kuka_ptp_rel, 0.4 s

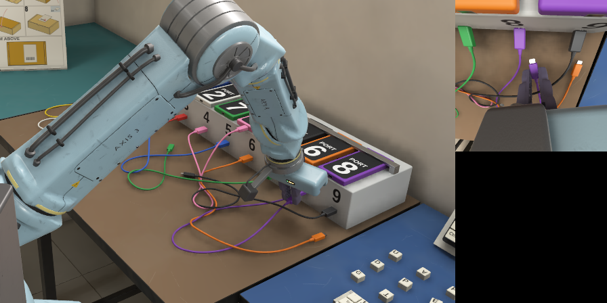R joints 75 44 34 102 -51 29 15, 434 -447 52, 28 -21 -94, -61 -80 0, 11. Torso joints 458. Base. Camera -579 -297 679, 88 -3 -47, 0 -100 6

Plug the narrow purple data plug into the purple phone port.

PTP_REL {A1 0.16, A2 -2.56, A3 -1.25, A4 -5.88, A5 2.69, A6 7.83, A7 2.77}
GRIP(0.0)
SET_torso({t1 0.9})
